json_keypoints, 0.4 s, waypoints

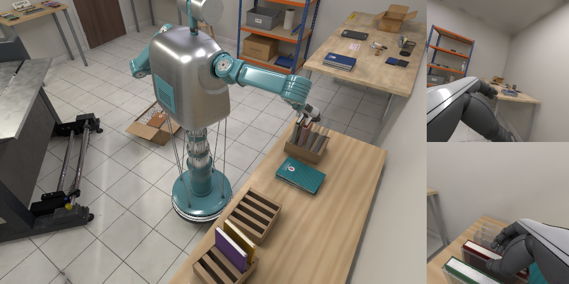R 416 -459 228, 47 18 -86, 31 -95 -3, 19, tips 15 29 124, 24 64 125, 6 62 124. L 336 207 292, 47 -78 -41, -88 -35 -33, 96, tips 15 12 123, 21 -106 124, 4 -106 125. Base. Camera -628 -995 1093, 43 57 -70, 79 -62 -2
{"right": {"points": [359.5, -481.5, 331.2, 409.8, -440.6, 228.3, 422.1, -478.0, 227.0], "thumb": [14.5, 28.7, 124.4], "index": [24.1, 64.1, 125.0], "middle": [6.3, 62.2, 123.7]}, "left": {"points": [279.2, 301.2, 341.7, 284.9, 186.9, 273.4, 386.4, 228.0, 311.6], "thumb": [15.2, 11.9, 123.1], "index": [21.2, -105.6, 124.3], "middle": [4.1, -106.2, 125.3]}, "base": [0.0, 0.0, 0.000]}

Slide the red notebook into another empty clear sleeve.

{"right": {"points": [359.1, -482.3, 329.2, 407.7, -437.5, 226.3, 422.4, -482.3, 224.5], "thumb": [14.6, 26.5, 124.3], "index": [24.1, 65.8, 125.0], "middle": [6.3, 70.1, 125.8]}, "left": {"points": [279.4, 301.1, 341.8, 285.0, 186.7, 273.5, 386.6, 227.8, 311.6]}, "base": [0.0, 0.1, 0.000]}
